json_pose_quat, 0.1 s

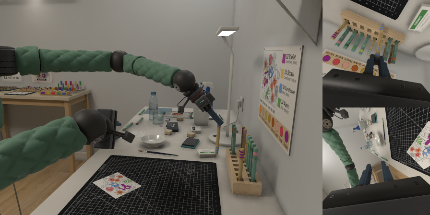R 711 -8 202, -2 94 -34, 0 -34 -94, 28. L 1045 217 187, 68 -7 -73, -6 99 -15, 14. Base. Camera 997 -750 457, -18 96 -22, 98 19 0
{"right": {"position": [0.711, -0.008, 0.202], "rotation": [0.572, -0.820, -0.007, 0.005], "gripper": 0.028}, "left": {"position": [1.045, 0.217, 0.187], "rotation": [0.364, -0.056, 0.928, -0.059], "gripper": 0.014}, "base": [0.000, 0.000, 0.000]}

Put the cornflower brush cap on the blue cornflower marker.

{"right": {"rotation": [0.573, -0.820, -0.008, 0.005]}, "left": {"position": [1.077, 0.220, 0.189], "rotation": [0.378, -0.015, 0.926, -0.006], "gripper": 0.000}}
